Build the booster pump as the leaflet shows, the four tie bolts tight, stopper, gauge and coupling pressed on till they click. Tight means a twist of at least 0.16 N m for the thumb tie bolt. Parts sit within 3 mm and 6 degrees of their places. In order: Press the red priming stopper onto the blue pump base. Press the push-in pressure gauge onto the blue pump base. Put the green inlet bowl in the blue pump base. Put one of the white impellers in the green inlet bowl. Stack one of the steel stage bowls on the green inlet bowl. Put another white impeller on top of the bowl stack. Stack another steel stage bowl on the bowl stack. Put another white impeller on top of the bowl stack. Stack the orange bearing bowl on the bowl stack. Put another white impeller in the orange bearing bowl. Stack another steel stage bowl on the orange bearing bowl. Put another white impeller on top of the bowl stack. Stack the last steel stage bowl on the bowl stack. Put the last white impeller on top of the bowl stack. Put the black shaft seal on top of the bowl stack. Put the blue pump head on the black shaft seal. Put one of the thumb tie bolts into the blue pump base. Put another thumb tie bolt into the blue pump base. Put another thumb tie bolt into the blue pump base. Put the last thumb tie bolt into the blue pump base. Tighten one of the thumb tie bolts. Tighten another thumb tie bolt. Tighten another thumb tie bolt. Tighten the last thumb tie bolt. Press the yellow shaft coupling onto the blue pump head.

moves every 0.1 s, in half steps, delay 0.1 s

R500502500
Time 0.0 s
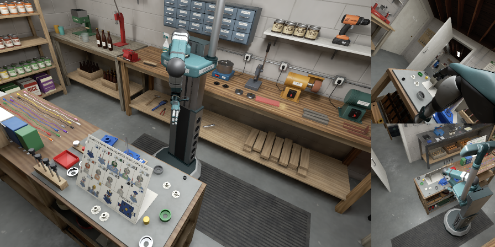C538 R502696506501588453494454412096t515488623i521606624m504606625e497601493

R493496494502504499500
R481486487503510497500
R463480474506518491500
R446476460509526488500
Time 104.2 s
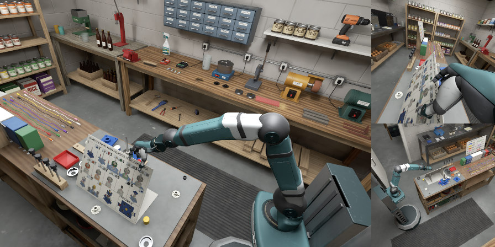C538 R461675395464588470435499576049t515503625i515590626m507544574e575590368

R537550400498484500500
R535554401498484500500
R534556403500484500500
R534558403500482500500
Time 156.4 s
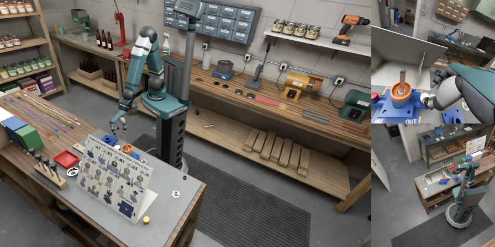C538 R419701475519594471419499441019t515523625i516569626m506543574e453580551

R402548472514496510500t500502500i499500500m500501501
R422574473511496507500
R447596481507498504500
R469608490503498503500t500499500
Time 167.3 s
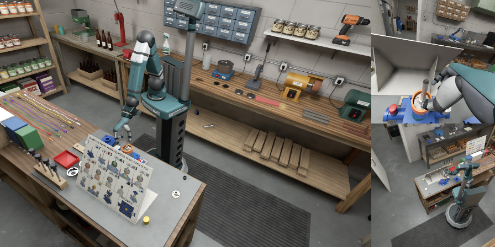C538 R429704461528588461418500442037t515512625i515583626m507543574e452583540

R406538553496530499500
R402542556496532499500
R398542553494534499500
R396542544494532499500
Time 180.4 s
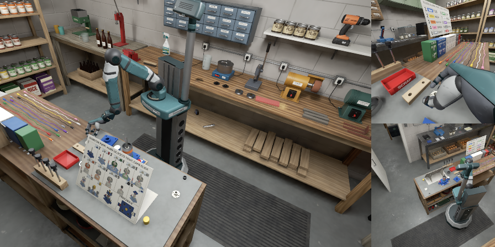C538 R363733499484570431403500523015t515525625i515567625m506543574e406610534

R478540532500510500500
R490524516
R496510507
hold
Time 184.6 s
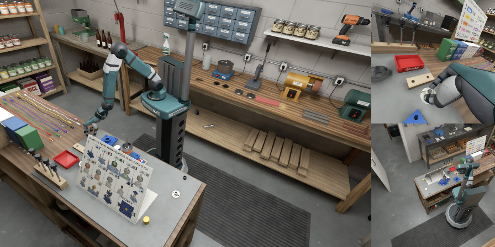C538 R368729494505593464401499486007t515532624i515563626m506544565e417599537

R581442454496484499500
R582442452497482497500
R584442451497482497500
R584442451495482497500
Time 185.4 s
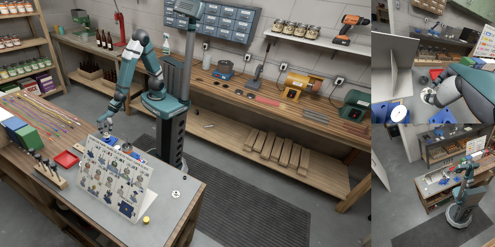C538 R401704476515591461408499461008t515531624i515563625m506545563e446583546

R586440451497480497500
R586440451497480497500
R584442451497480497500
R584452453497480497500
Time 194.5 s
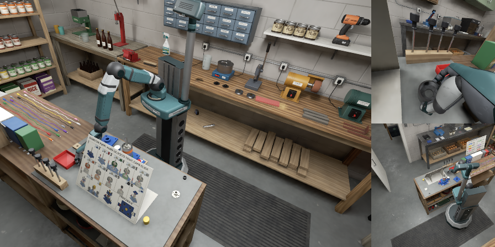C538 R370745450514588455404500471036t515512624i515582625m506544573e414621513

Rt501512499i501489499m500500497
R500488500m500500497
R500468500m500500497
R504440501t501511499m500500497
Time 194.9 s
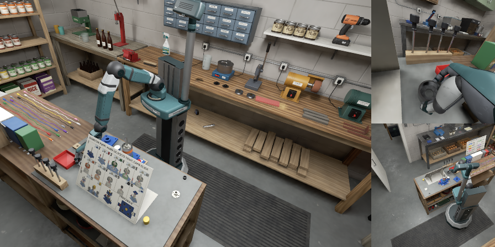C538 R370743450514588455404500471035t515513624i515582625m506544569e415621513

R512418503500498500500
R528408505500496500500m500500497
R546408505500494500500
R562418507500492500500m500500497
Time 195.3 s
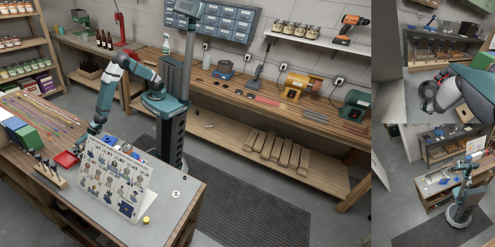C538 R374726451514588455405500470035t515513624i515582625m506544565e421608519

R576428509500488500500
R584436509500488500500
R589438508500486498500
R591440508500486498500
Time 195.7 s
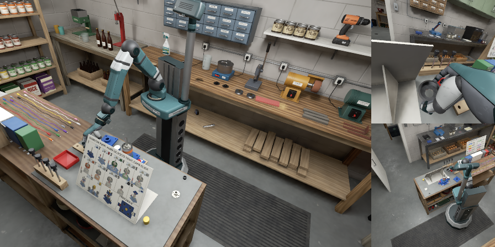C538 R390710453517588456407499462035t515513624i515582625m506544563e433595528

R591440508500484498500
R591440508500484500500
R591440508500484500500
R591440508500484498500
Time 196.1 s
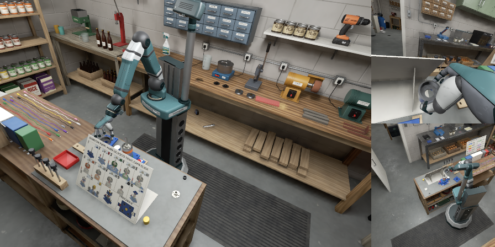C538 R408697456522588458412499453035t515513624i515582625m506544563e446585539

R591438508500482498500
R591444508500482498500
R589456508500482498500
R571482505500484498500
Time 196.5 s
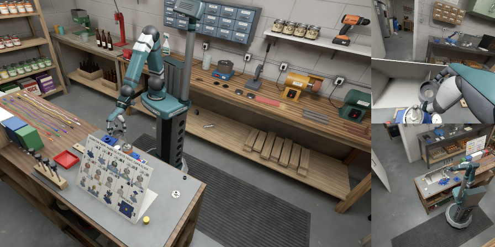C538 R426685459527588461418500442035t515513624i515582625m506544563e457579554

R539516499
R517530498
R507520498500498500500
hold
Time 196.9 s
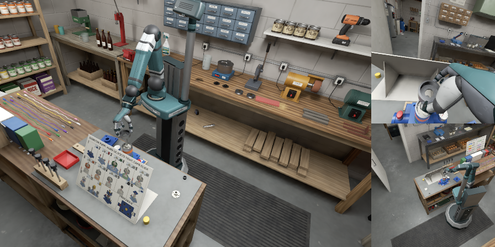C538 R433687459529588463422500438035t515513624i515582625m506544563e459579556

hold
hold
R500516498
R502534499
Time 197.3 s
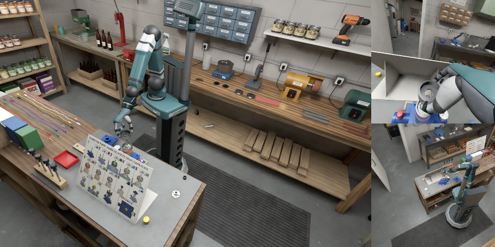C538 R434687459529588463422500437035t515513624i515582625m506544563e459579556

R500552498
R500562500
R500564502
R500556502
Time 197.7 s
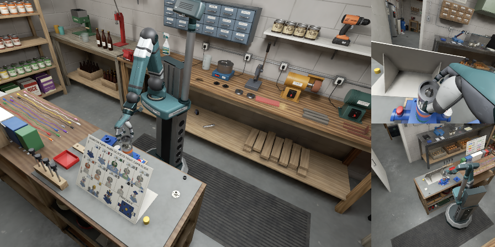C538 R434698459529588463422500437035t515513624i515582625m506544563e456581547

R500540500
R500524500
R500516500
R500512502
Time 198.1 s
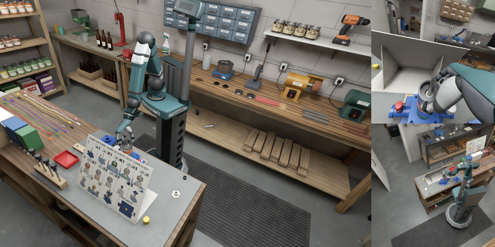C538 R434706459529588463422500437035t515513624i515582625m506544563e453584538

R500508500
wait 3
Rt501505500i500495500m500501500
Rt500501500i500500501m500500499
Rt500498500i500502500m500499500
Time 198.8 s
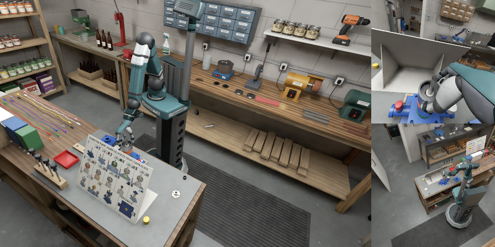C538 R434707459529588463422500437037t515512624i515584626m506544563e452585537

Rt500496500i500504500m500499500
Rt500494500i500505500m500500503
Ri500503500m500500506
Rm500501507
Rm500500506
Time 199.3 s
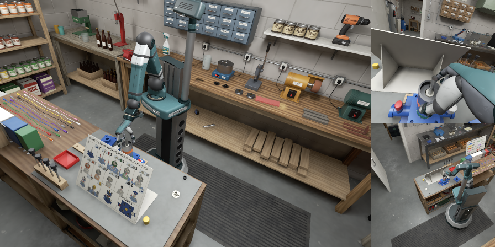C538 R434707459529588463422500437044t515507624i515588626m506543567e452585537

R500496500m500500505
R500480500m500500504
R500470502
R500470502
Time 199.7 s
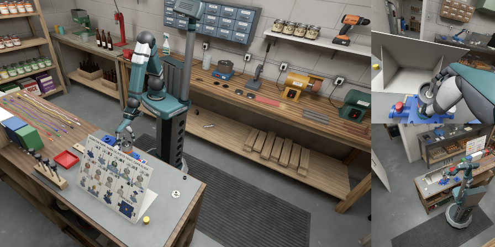C538 R434704459529588463422500437045t515506624i515588626m506544573e453584539

R500478500
hold
hold
hold
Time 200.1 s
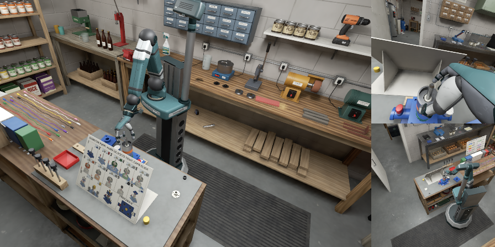C538 R434700459529588463422500437045t515506624i515588626m506544574e455582544

R500480498t500511500i500489500
R508460494500498500500
R534470478500490500500t500511500i500489500
R562494458500482500500t500509500i500489500
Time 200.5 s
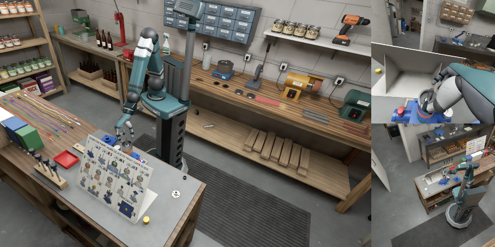C538 R435694458530588463423500436031t515515625i515578626m506544574e456581547

R576518443500478500500t500509500i500494500
R583532440500478500500t500503500i500494500
R587538441500478500500t501502499i501494499
R589538442500478500500t500502500i500498500
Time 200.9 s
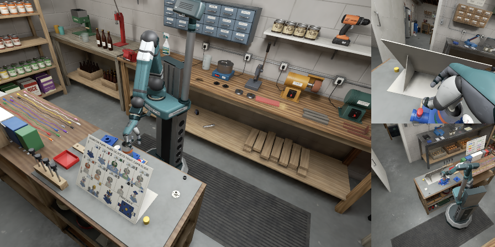C538 R451698447535589469434500425019t515523625i515570626m506544574e458583540

R589538442498480500500t500504499i500496499
R589538442499482498500t500502500i500501500
R589538442499482498500i500501500
R589540442500482500500
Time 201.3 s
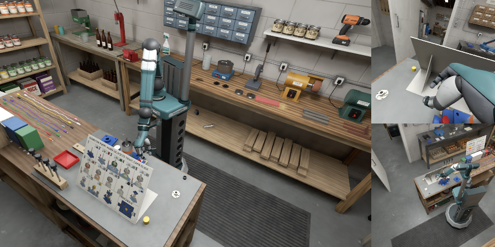C538 R469706435539588475445500416015t515526624i516567625m506544574e462589526

R587540441498482500500
R587538441498484500500
R587538441498484500500
R586540443500486500500
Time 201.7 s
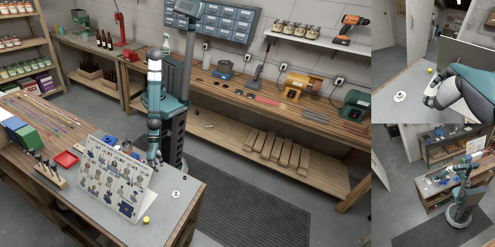C538 R487714423542589480456500410016t515525624i516568625m506544574e468598514

R583548446500488498500
R574558450498490500500
R555574462498492500500
R535584476498494500500
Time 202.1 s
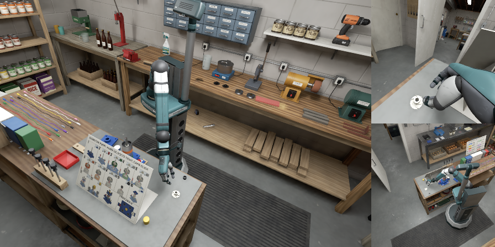C538 R503724412544589484465500406016t515525624i516568625m506544574e476609503

R517576490
R505556497
R500530502
hold
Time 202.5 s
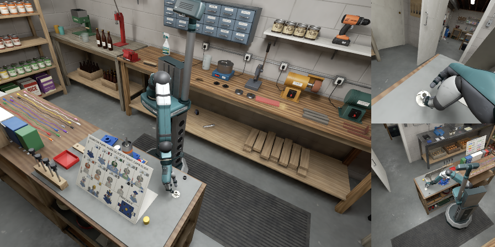C538 R507738410544588484467500406016t515525624i516568625m506544574e479621496

hold
hold
R505514497
R512526495500498500500
R514532495
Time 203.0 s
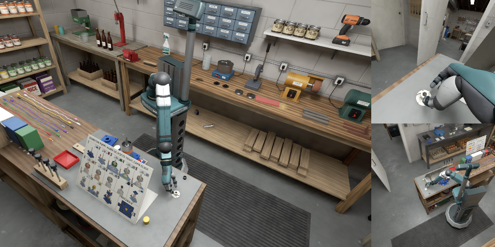C538 R507739410544588484466500406016t515525624i516568625m506544574e479623495

R511526497
R507516498
R502506499500500500500
R500502500
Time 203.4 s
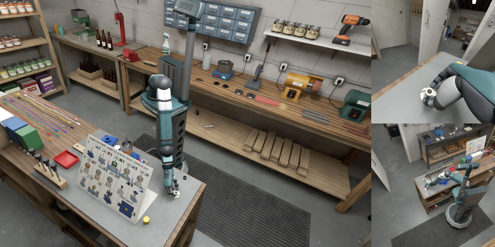C538 R509744409545588485468500405016t515525624i516568625m506544574e481627493

hold
Rt500504500i500496500
hold
Rt500504500i500496500
Rt500503500i500496500
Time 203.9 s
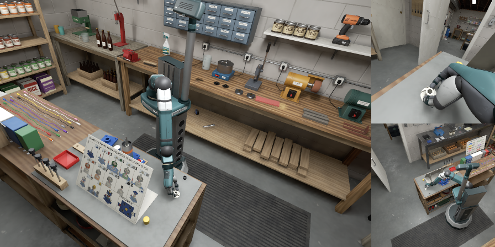C538 R509744409545588485468500405012t515528624i516565625m506544574e481627493

Rt500503500i500495500
Rt500499500i500499500
Rt500504499i500496498m500500499
Rt501507498i501493498m500500497
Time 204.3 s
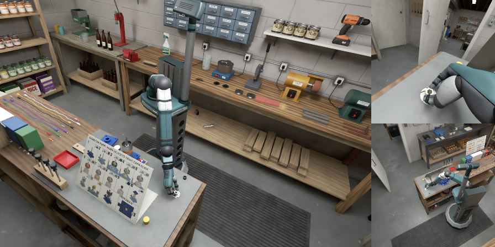C538 R509744409545588485468500405009t515529624i515563626m506544574e481627493

R500498500i501494498
R498478501t500508498i501494498m500500497
R490456508i501493498m500500497
R465444524500504500500m500500497
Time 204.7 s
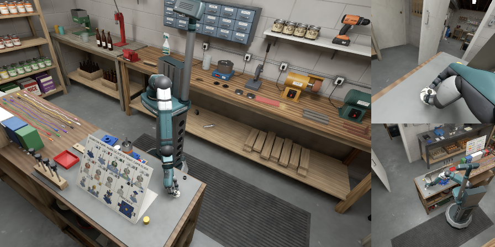C538 R509742409544588485468500405008t515530624i516562625m507544571e481626494

R440440541500510500500m500500497
R428440550500512500500
R423440553500512500500t501507498m500500497
R421442554502514500500
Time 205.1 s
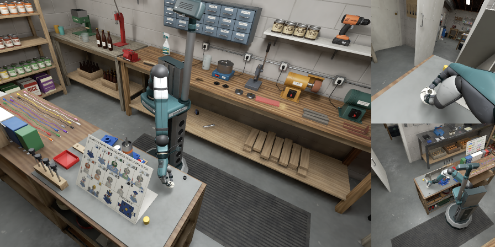C538 R498729416544588482462500407008t515530624i516562625m507544568e475612501

R421442554502514500500m500500497
R421442554500514500500
R421442553500514500500m500501498
R421442553502516500500
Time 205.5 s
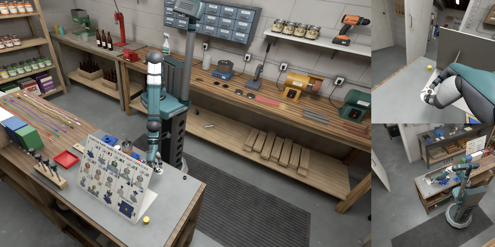C538 R482716427542588477453499412008t515530624i516562625m507544564e467598513

R421442554502516500500
R419442554502518500500
R419442554502518500500
R419442554502518500500
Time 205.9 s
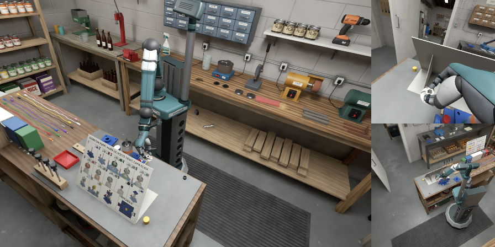C538 R465703438539588473443500418008t515530624i516562625m507545563e461588529

R419440554500520500500
R419440554500520500500
R416442555502520500500
R419452554502522500500
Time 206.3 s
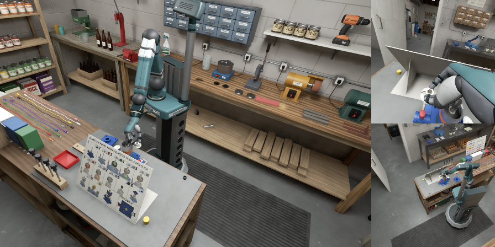C538 R449690449535588467432500427008t515530624i516562625m507545563e459581547

R424466549500520500500
R449500533500514502500
R473528516
R489530503502502500500
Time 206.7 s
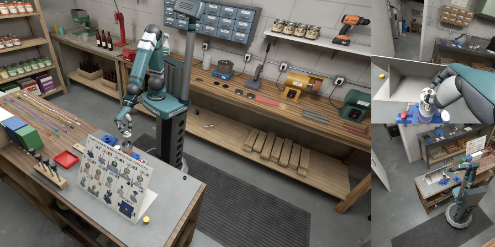C538 R435684458530588463422500437008t515530624i516562625m507545563e460579558

hold
hold
hold
R498502500
